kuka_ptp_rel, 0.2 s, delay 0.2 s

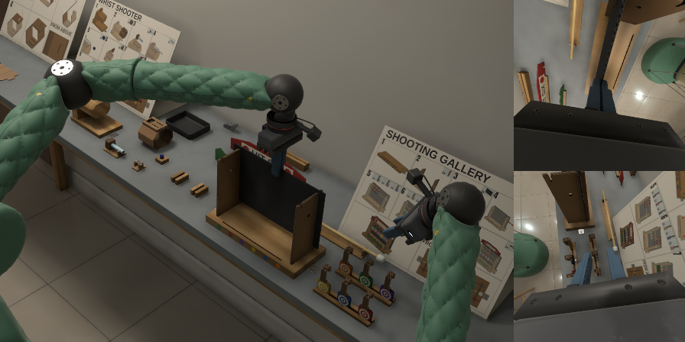R joints 68 53 -35 91 -76 95 -55, 831 -390 209, 18 64 -75, 98 -5 19, 29. L joints 110 17 -96 80 -71 93 -30, 836 -67 199, 0 0 -100, -100 5 0, 2. Torso joints 462. Base. Camera -215 -821 1124, 64 50 -58, 64 -77 4

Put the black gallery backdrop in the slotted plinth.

L: PTP_REL {A1 -0.06, A2 -0.07, A3 -0.03, A4 -0.03, A5 -0.04, A6 -0.06, A7 0.03}
L: GRIP(0.5)
